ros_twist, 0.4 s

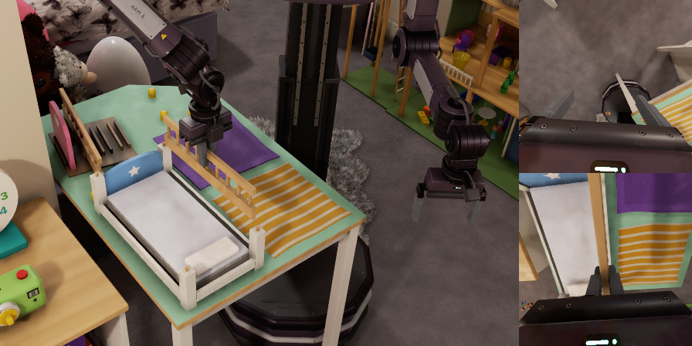R 315 -255 937, 2 2 -100, -63 77 0, 12. L 449 264 909, 0 -1 -100, 0 -100 1, 110. Base. Camera 1531 -169 1964, -75 2 -66, 0 100 4

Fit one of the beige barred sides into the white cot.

right_twist: {linear: {x: 0.002, y: -0.001, z: -0.022}, angular: {x: 0.00, y: 0.00, z: 0.00}}
right_gripper: {position: 0.000}
left_twist: {linear: {x: 0.001, y: 0.000, z: -0.001}, angular: {x: 0.00, y: 0.00, z: 0.00}}
left_gripper: {position: 0.110}
cmd_vel: {linear: {x: 0.000, y: 0.000}, angular: {z: 0.000}}
